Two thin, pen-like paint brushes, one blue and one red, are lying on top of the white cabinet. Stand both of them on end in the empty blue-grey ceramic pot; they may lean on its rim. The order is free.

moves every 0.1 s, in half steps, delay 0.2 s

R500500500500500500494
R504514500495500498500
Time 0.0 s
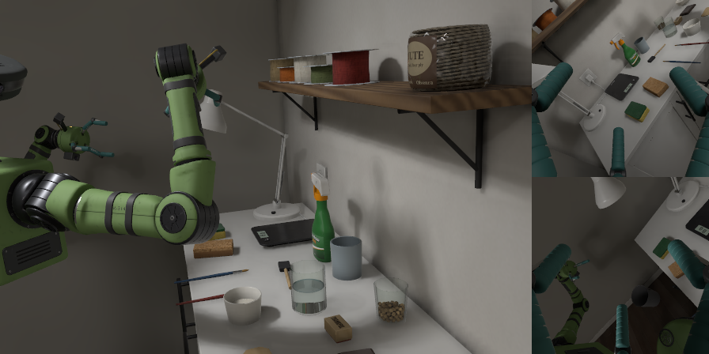C513 R457517531496533594595529494102e462564453 L376549612590507457456516412102e290598607

R510534503489498493487
R519564506479496489500
R527586509473496484493
R533604509466496483500
R534612506463494480492
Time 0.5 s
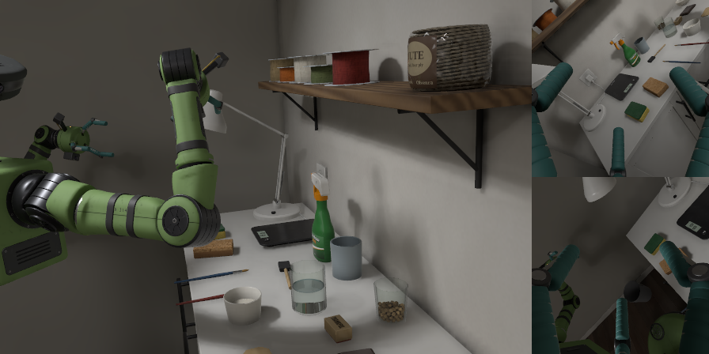C513 R459524532496540591597525493086e462565454 L376549612590507457456516412102e290598607

R533616503460494479500
R532616501460494479493
R528614496460496479500e493526492
R527612492460494479493e489516481
R522610485460494479500e484510470
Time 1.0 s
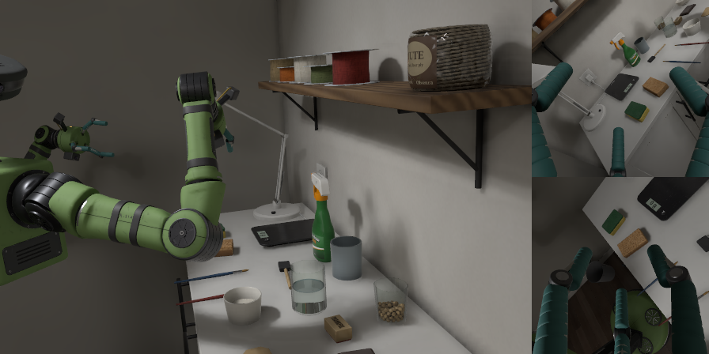C513 R467549533501565576599507493066e462573457 L376549612590507457456516412102e290598607

R520608480462494478493e483508466
R516606473462496478500e483512472
R513604467462494478493e483512472
R509600462460494479500e482512468
R504600454460494479493e479508465
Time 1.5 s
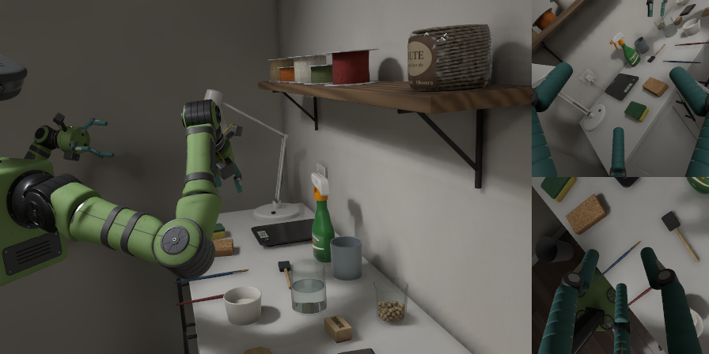C513 R472574529511584554599489498048e459577452 L376549612590507457456516412102e290598607

R501598451460496479500e477508466
R499600447460496479496e475512467
R501604451463494480500e474516469
R502608454465494481500
R505608462470496483500
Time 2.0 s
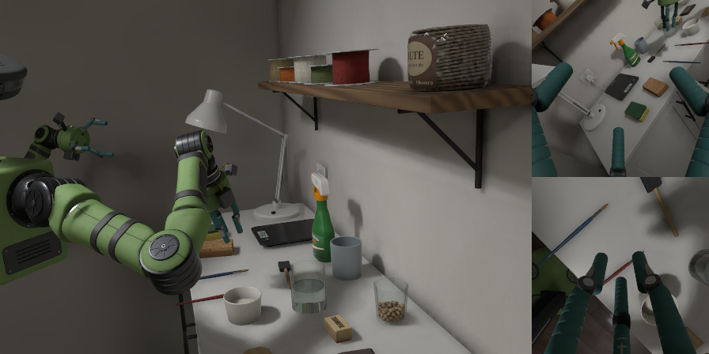C513 R472596519524593527596473508032e454580445 L376549612590507457456516412102e290598607

R506604470474498488500
R508588480481498490500
R508570486486498492500
R506544493
hold
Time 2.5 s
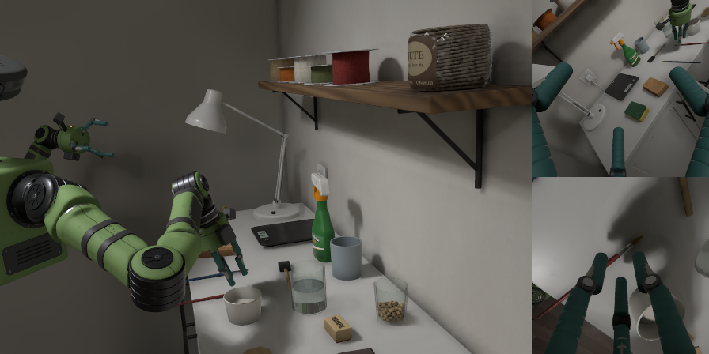C513 R474619511533594509592465517032e449585440 L376549612590507457456516412102e290598607

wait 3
R500500500
R500504500
R498508501
R498512501498498501500
R498514501
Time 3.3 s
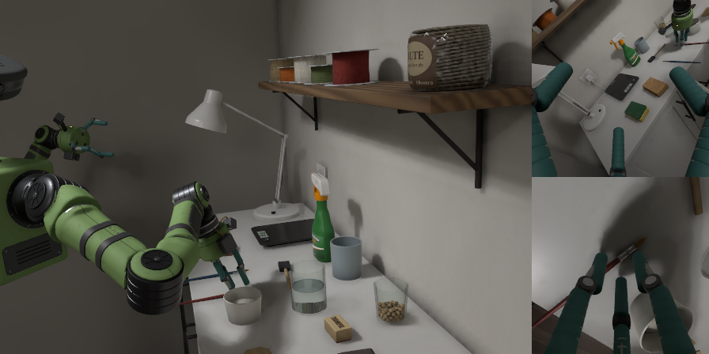C513 R474623511535593507592464518032e448585439 L376549612590507457456516412102e290598607

R498514501
R500514500
R500514500
R500500500
hold
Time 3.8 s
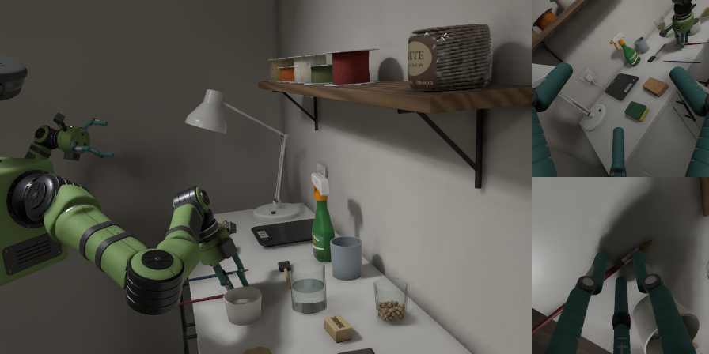C513 R474625511535594507592465519032e448585439 L376549612590507457456516412102e290598607

hold
hold
hold
hold
R502502499500500500487
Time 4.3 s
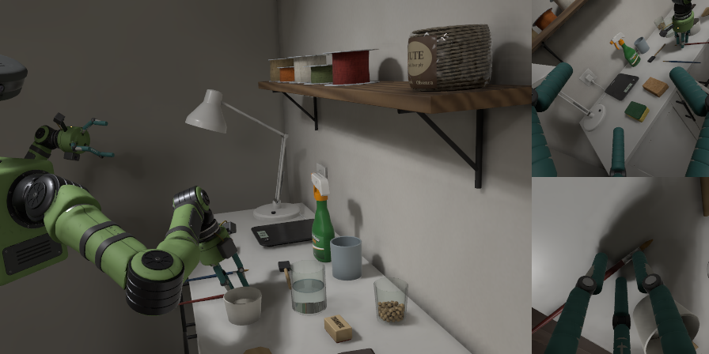C513 R474625511534594507592465519032e448586439 L376549612590507457456516412102e290598607

R502504499
hold
R500502500502500499481
R498502501
R500502500
